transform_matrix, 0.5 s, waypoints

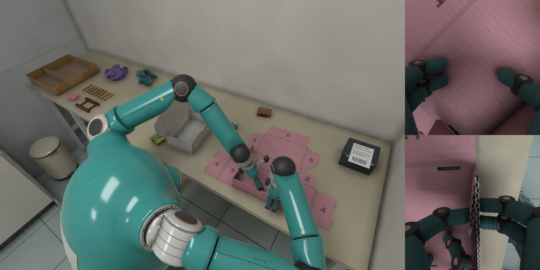R 439 -264 35, 6 1 -100, -94 -35 -6, 6, tips 0 -11 126, 12 13 128, -12 13 128. L 477 -145 15, 37 -13 -92, -45 -89 -5, 60, tips 0 39 137, 12 -38 139, -12 -37 139. Base. Camera 19 -471 855, 38 59 -71, 78 -61 -10
right matrix: 0.348 -0.936 0.057 0.439 -0.937 -0.348 0.015 -0.264 0.006 -0.058 -0.998 0.035; gripper: 0.006; thumb: 0.000 -0.011 0.126; index: 0.012 0.013 0.128; middle: -0.012 0.013 0.128
left matrix: 0.817 -0.446 0.365 0.477 -0.431 -0.893 -0.127 -0.145 0.383 -0.053 -0.922 0.015; gripper: 0.060; thumb: 0.000 0.039 0.137; index: 0.012 -0.038 0.139; middle: -0.012 -0.037 0.139
base: 0.000 0.000 0.000

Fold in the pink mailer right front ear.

right matrix: 0.349 -0.936 0.052 0.433 -0.937 -0.348 0.015 -0.267 0.004 -0.054 -0.999 0.033; gripper: 0.000; thumb: 0.000 -0.001 0.123; index: 0.012 0.003 0.125; middle: -0.012 0.003 0.124
left matrix: 0.822 -0.441 0.360 0.476 -0.431 -0.895 -0.111 -0.144 0.372 -0.064 -0.926 0.005; gripper: 0.064; thumb: 0.000 0.043 0.139; middle: -0.012 -0.039 0.139
